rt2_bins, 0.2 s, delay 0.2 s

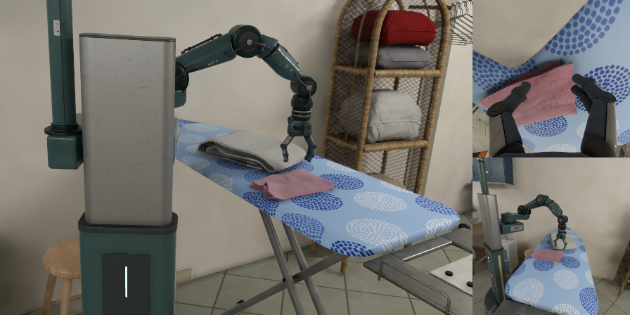R 265 -470 961, 0 -1 -100, 24 -97 1, 59, tips 0 -38 122, 10 36 123, -10 36 123. Camera -1167 -163 1385, 95 -8 -29, -6 -100 6

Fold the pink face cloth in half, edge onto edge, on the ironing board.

0 128 128 119 128 128 126 111 128 128 128 128 128 128 128 128 128
